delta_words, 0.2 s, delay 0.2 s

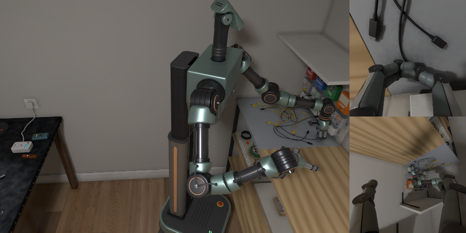R 509 810 780, 58 58 58, -71 0 71, 126, tips 0 -75 146, 12 74 147, -12 74 147. L 873 1089 1225, 11 99 -1, 14 0 99, 0, tips 0 -3 120, 12 5 124, -12 -2 136. Base. Camera 1096, 0 60 80, 100 0 0

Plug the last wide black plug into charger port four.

R right 2 down 1 near 1 tipaway 0t500500500i500500500m500500500 L left 2 down 7 near 2 tipaway 0 open 19t500523509i500480505m500483495 B500500500
